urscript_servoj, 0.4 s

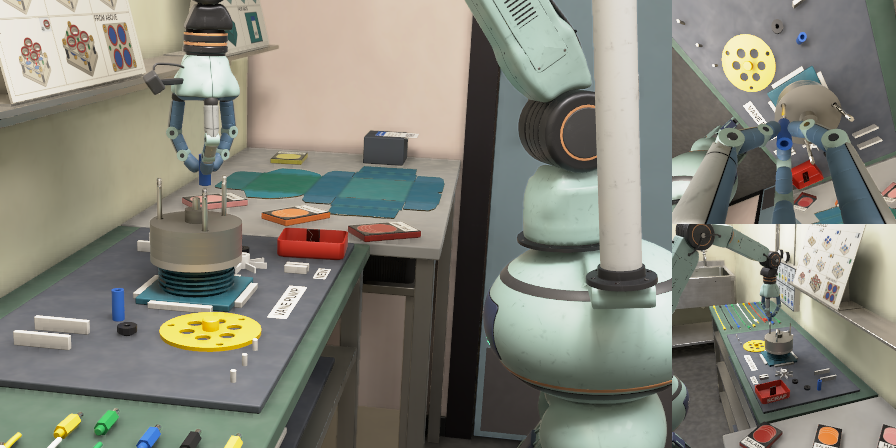R joints -22 20 89 -3 64 83, 478 190 222, 1 1 -100, 50 -87 0, 12, tips 0 -13 146, 11 7 147, -13 7 146. Torso joints 286. Base. Camera 67 1431 465, 17 -95 -24, -98 -18 3
servoj([-0.3822, 0.3556, 1.5449, -0.0504, 1.1144, 1.4491])
rq_move(234)
set_thumb([0.000, -0.013, 0.146])
set_index([0.011, 0.007, 0.147])
set_middle([-0.013, 0.007, 0.146])
set_torso([0.286])
set_base([0.000, 0.000, 0.0000])

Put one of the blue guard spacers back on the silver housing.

servoj([-0.3841, 0.3642, 1.5539, -0.0512, 1.0967, 1.4522])
rq_move(255)
set_thumb([0.000, -0.005, 0.143])
set_index([0.001, 0.001, 0.142])
set_middle([-0.004, 0.002, 0.141])
set_base([0.000, 0.000, 0.0002])
